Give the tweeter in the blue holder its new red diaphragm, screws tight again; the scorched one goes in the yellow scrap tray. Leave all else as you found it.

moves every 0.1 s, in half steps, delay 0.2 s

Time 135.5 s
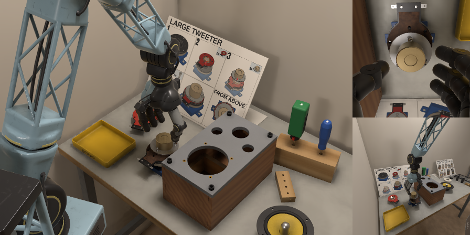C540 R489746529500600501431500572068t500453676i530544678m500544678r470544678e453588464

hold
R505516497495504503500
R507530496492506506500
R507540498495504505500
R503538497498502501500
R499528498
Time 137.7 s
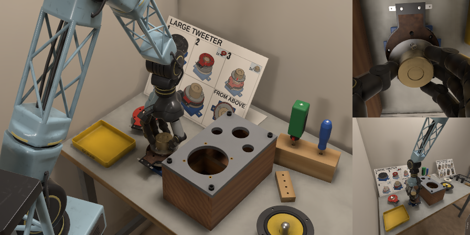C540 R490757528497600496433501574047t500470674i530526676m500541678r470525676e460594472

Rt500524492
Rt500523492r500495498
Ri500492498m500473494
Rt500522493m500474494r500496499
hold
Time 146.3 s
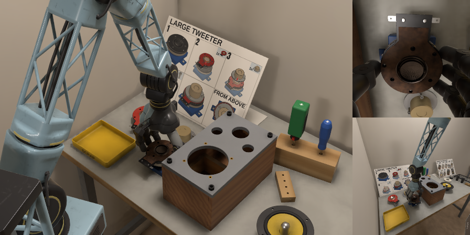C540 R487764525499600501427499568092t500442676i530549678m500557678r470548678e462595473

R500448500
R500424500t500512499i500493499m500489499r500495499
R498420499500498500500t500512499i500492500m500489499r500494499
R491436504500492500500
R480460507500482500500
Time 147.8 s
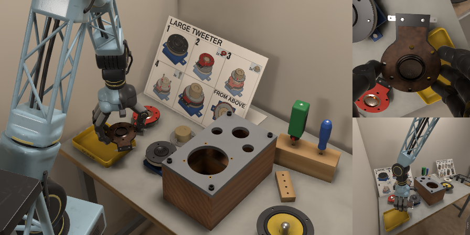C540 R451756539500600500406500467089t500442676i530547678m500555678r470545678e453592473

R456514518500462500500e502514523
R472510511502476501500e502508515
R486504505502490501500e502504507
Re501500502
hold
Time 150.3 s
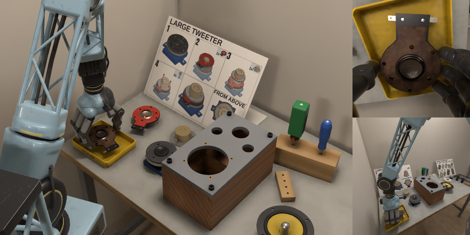C540 R436767549499600500418499443092t500441676i530548678m500556678r470546678e452600490

Rt500492500i500514500m500508500r500515500
Rt500495500i500511500m500505500
Rt500499500m500501500
Rt500501500m500499500
hold
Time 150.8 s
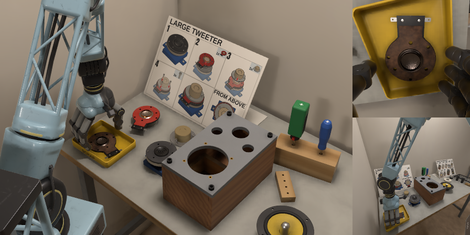C540 R436767549499600500418499443107t500434676i530561678m500564678r470560678e452600490

Rt500501500
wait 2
R505482503500504500500t500499500i500501500r500502500
R514466510500510500500
R536470528500526500500r500501500
R560484547500542500500
R577494561500554500500
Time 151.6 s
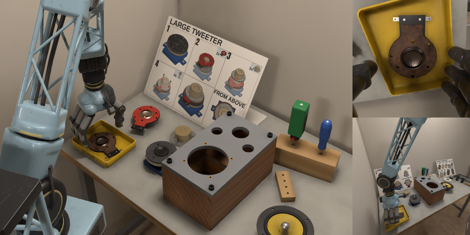C540 R437764550499600500416499446105t500435676i530563678m500563678r470563678e452599487

R583494563500560500500
R584492565500562500500
R582492565501560498500
R572492556501552498500
R560490549501544498500
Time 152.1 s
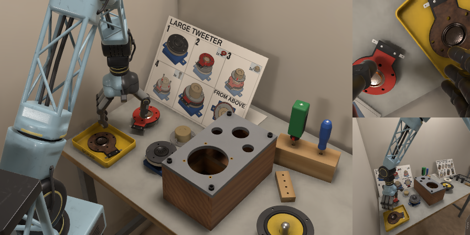C540 R457761565499600500400499492105t500435676i530563678m500563678r470563678e457603491

R545492534501532498500
R527496522501520498500
R512498509
hold
hold
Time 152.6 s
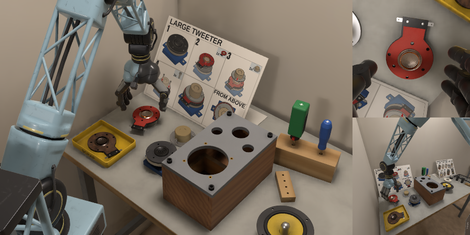C540 R471759576500600500404500528105t500435676i530563678m500563678r470563678e459608496

hold
hold
hold
R500502500
hold
hold
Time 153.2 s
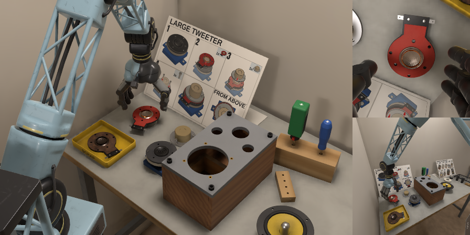C540 R471759577500600500404500529105t500435676i530563678m500563678r470563678e459608496

hold
R502516501500506500500
R501534502501510502500
R499546502501510502500
R502542501501508502500
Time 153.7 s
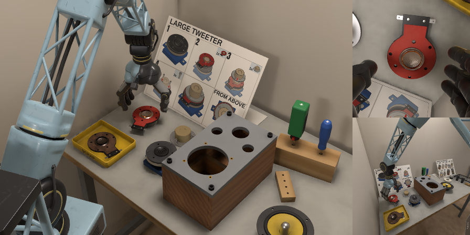C540 R472761577500600500405500531105t500435676i530563678m500563678r470563678e459609497

R500532500
R502522501
hold
hold
hold
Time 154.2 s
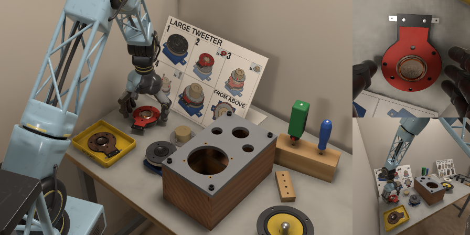C540 R472770577498600500407498536105t500435676i530563678m500563678r470563678e461614502

R500500500
Rt500502500i500499500m500499500r500498500
Rt500506500i500495500m500495500r500494500
Rt500509500i500492500m500492500r500491500
R498500501t500511500i500490500m500490500r500489500
Ri500489500m500489500r500489500
R500500500t500494500i500489500m500501500r500489500
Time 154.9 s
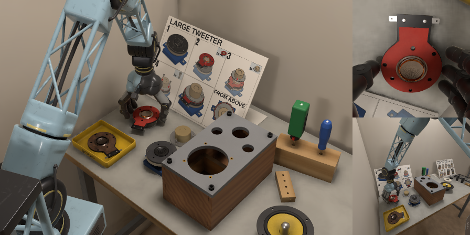C540 R472770577498600501407498536093t500441676i530557678m500558678r470557678e461614502

Ri500495500m500501500r500495500
Ri500495500r500495500
Rt500505500i500499500m500498500r500499500
Rt500511500i500497499m500495500r500497500
Rt500504500i500499500m500499500r500499500
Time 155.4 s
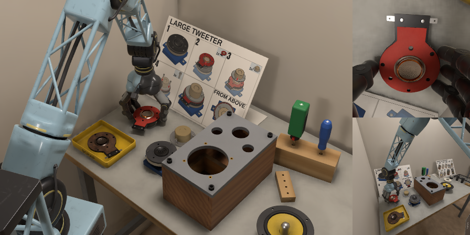C540 R472770577498600501407498536096t500437676i530546678m500557678r470545678e461614502

Rt500501500i500499500r500500501
Rt500505500i500497500m500498500r500497500
Rt500511500i500495499m500495500r500495499
Rt500514500i500493499m500493500r500493499
Ri500493499
Ri500492499r500493499
Rm500493499
hold
R500496500
R500476500
R501456496500502500500
R505448481500504500500
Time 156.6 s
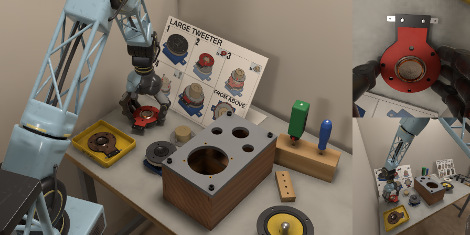C540 R472770577498600501407498536089t500442676i530546678m500554678r470545678e461614502

R512452462500508500500
R519460437500514500500
R522466415500518500500
R527468406500520500500
R529470404498520501500
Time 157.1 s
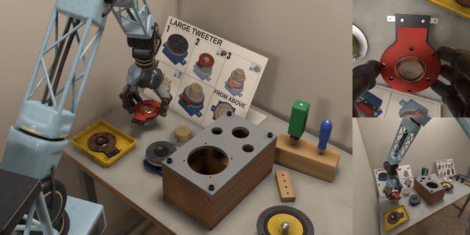C540 R474759569499600501409498541089t500442676i530546678m500554678r470545678e459605492

R527470404498520501500
R527468406500520500500
R524466407500518500500
R525468411498518501500
R522478425498516501500
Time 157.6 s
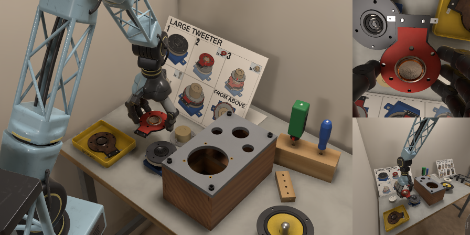C540 R481750544499600502418498558089t500442676i530546678m500554678r470545678e456593473

R518490440498512499500
R510518463498506499500
R506544485
R501562496498502501500
R500562500
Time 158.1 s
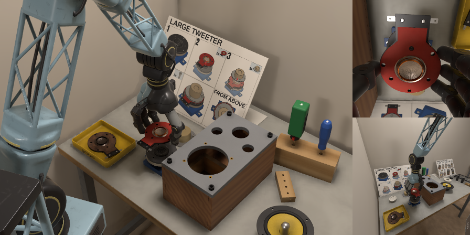C540 R486748526499600502426498567089t500442676i530546678m500554678r470545678e455588463

R500548500
R500532500
R498514499
R500504500
hold
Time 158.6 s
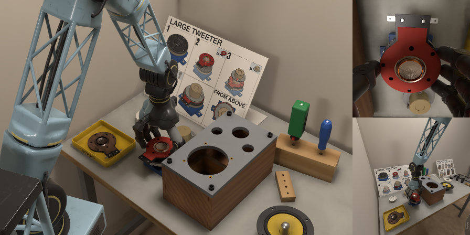C540 R486761525498600501427498568089t500442676i530546678m500554678r470545678e460593471

hold
R500502500
R499504502
R499506502
R500506500
R500504500
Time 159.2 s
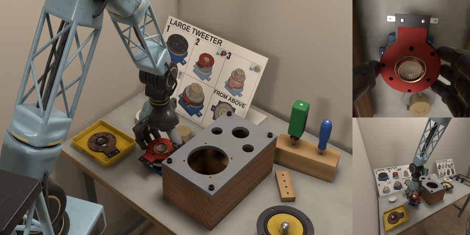C540 R486762526499600501427498568089t500442676i530546678m500554678r470545678e461594472

R500504500
R500506500
hold
hold
R500500500
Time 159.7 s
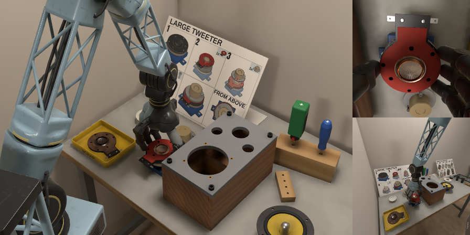C540 R486763526499600501427498568089t500442676i530546678m500554678r470545678e461594472

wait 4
R500500500
hold
hold
hold
Rt500510500i500495500m500495501r500495500
Rt500503500i500498500m500498500r500498500
Rt500499500i500501500m500501500r500501500
hold
Rt500499500i500501500m500501500r500501500
Ri500501500m500501500r500501500
Rt500497500i500503500m500503500r500503500
Rt500493500i500510500m500506500r500509500
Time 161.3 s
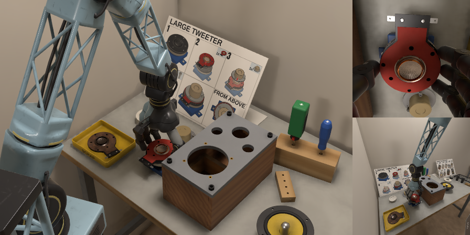C540 R486763526499600501427498568093t500440676i530547678m500556678r470546678e461594472

Rt500490500i500516500m500509500r500515500
Rt500491500i500515500m500509500r500516500
Rt500495500m500505500
Rt500499500m500501500
Rt500502500
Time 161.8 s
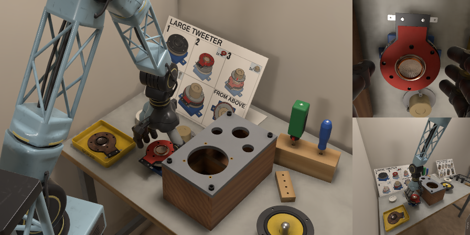C540 R486763526499600501427498568112t500430676i530563678m500565678r470562678e461594472

Rt500502500
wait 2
R500476500t500502500i500498500m500498500r500498500
R498448499t500506500i500495500m500495500r500495500
R498426499t500509500i500491500m500491500r500491500
R501422502t500511500i500489500m500489500r500489500
R510440517t500509500i500489500m500489500r500489500
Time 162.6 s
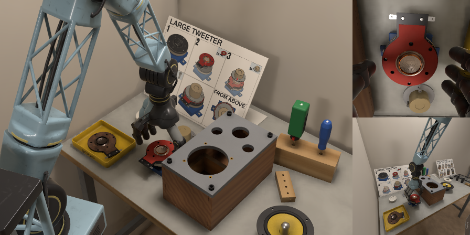C540 R486758526499600501426498568107t500434676i530564678m500564678r470563678e459592468

R519466532498498499500i500489500m500489500r500489500
R533502556t500505500i500495500m500495500r500495500
R541532573t500506500i500495500m500495500r500495500
R547552582498500499500t500504500i500496500m500496500
R545558580t500505500r500497500
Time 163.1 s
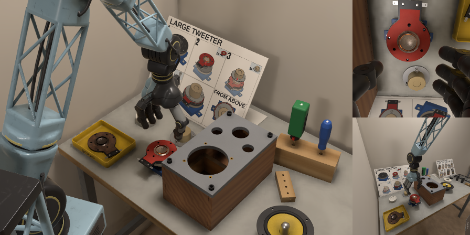C540 R490745532499600501426499567081t500445676i530548678m500549678r470548678e456589465

R538558570501498498500t500505500
R531552556t500501500i500499500m500499500r500499500
R523538539t500503500i500498500m500498500r500497500
R514526524t500501500i500499500m500499500r500499500
R505512512t500503500i500499500m500499500r500499500
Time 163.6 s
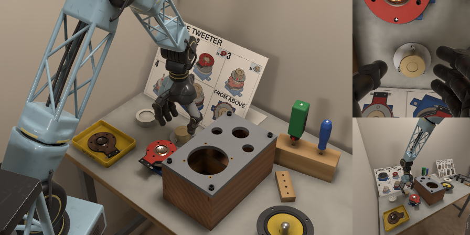C540 R501759552499600499425500567071t500451676i530545678m500545678r470545678e468604484

R501504504t500502500i500501500m500501500r500501500
R500500500501500498500
hold
hold
R503504497500512500500
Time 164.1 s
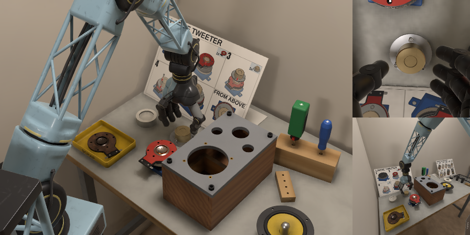C540 R503763555500600500425500567068t500453676i530544678m500545678r470544678e470607487

R503510495500526500500
R503524497500528500500
R503536497500524500500
R502538499500514500500
R501530498
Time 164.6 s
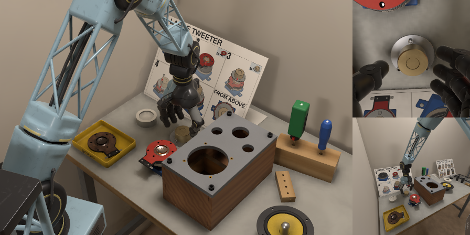C540 R503766554500600500436500577068t500453676i530545678m500545678r470544678e469608489

R500514500
hold
R500500500
hold
Rt500502500i500498500m500498500r500498500
Rt500505500i500495500m500495500r500495500
Rt500508500i500491500m500491500r500491500
Rt500511500i500489500m500489500r500489500
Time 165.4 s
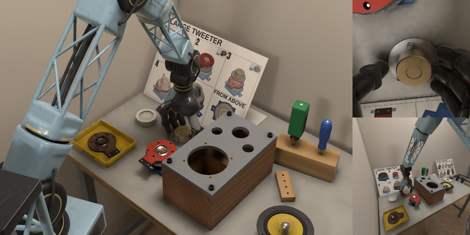C540 R504772554500600500441500580068t500453676i530545678m500545678r470544678e471611492

Rt500512500i500489500m500499500r500489500
Rt500502500i500500499m500499500r500500499
Rt500508497i500499499m500495499r500499499
Rt500517494i500494498m500487497r500494498
Rt500525490i500488497m500483496r500488497
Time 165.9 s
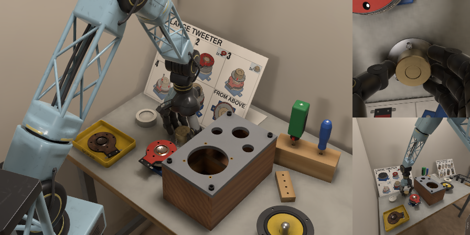C540 R504772554500600500441500580051t500465676i530532678m500539678r470532678e471611492

hold
Rt500525491i500489498m500476495r500489498
R500500500500502500500t500524492m500474495r500492499
Rm500473494r500494499
hold
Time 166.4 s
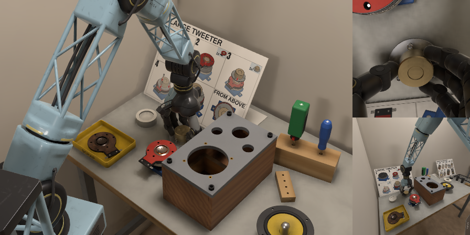C540 R504772554500600500441500580047t500470674i530526676m500541678r470523675e471611492

R500498500
R500482500
R500454500t500523492i500493498m500475495r500496499
R497424495
R494400490t500522493r500496499
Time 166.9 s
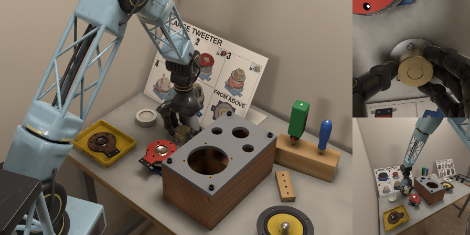C540 R504771554500600500441500581047t500470674i530525676m500540678r470522676e471610492

R483404469500502500500t500521493
R469420442500504500500t500520493i500493498m500475494r500496499
R457444421500506500500t500520494r500497499
R449462410499508502500t500519494i500494498m500476495
R449478410499508502500
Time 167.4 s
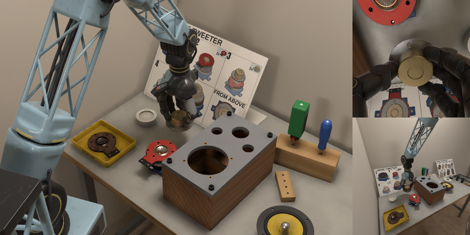C540 R500750547500600500442500582047t500470674i530525676m500540679r470522676e461597477

R455488418499506502500t500518494
R467506438499504502500m500477495r500498499
R480528464
R493538486t500517495i500495499
R497534495
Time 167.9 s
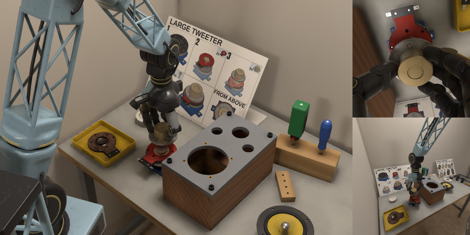C540 R487746525500600501448499585047t500470675i530525676m500540679r470523676e452587463

R498518499
R500506500
hold
hold
Rt500516495i500495498m500478495
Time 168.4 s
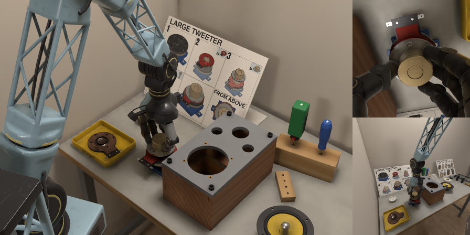C540 R487753524499600501448499585047t500469675i530525677m500540679r470523676e454589466

R500498500500502500500
R500500500502502501500
R500502500
R500502500
R500502500
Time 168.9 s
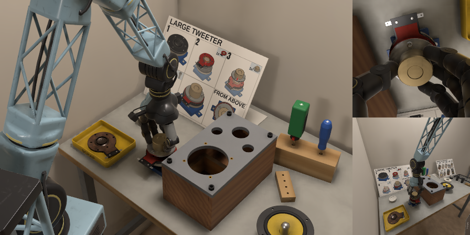C540 R487754524499600501448498586047t500469675i530525677m500540679r470522676e454589466

R500502500
R501502498
R500504500
R500504500
R500504500
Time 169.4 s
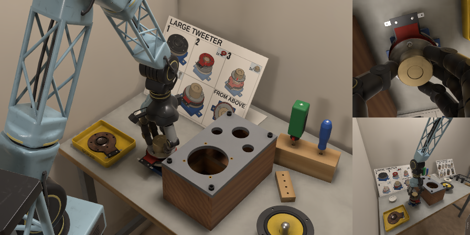C540 R487755524499600501448498586047t500469675i530525677m500540679r470522676e456590468

R498502499500498500500
R498504499500496500500
R500502500500494500500
R500500500500492500500
R500500500500498500500
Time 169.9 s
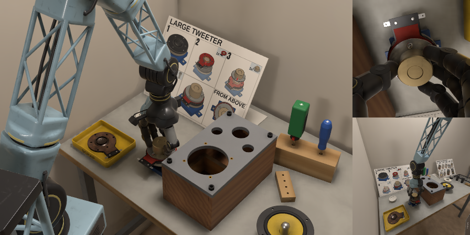C540 R487757524499600501446498584047t500469675i530525676m500540679r470522676e456591469

R501500498500506500500
R501500498500512500500
R500500500500514500500
R498500499500512500500
R500500500500508500500
